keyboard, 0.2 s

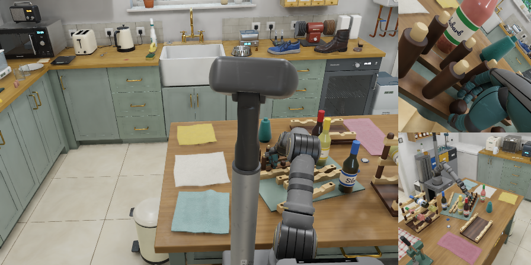R 300 870 1173, 0 100 0, -7 0 100, 27, tips 13 20 104, 20 60 105, 5 60 105. Base. Camera 908, -2 51 86, 100 4 0

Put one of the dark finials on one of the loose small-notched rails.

> s1 x6 thumb -1 -2 1
